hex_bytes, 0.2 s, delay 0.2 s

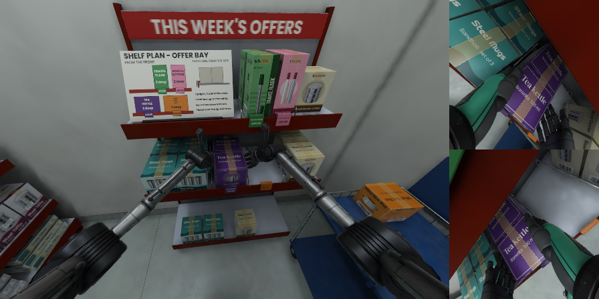R 51 464 545, -89 38 24, 45 64 62, 29, tips 55 104 74, 26 143 98, 4 153 102, -17 145 97, -40 123 85. L 3 469 533, 81 39 43, 58 -64 -50, 29, tips 56 -104 75, 26 -143 97, 4 -153 102, -18 -145 97, -40 -123 85. Base. Head 0 36. Camera 1427, 0 61 79, 100 0 0

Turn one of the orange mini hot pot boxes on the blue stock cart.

7F973477D800800800B0280080080080080C7FA8008008008008008008008008007F38D077F800800800B28800800800800800800800800800800800800800800800800800800800800
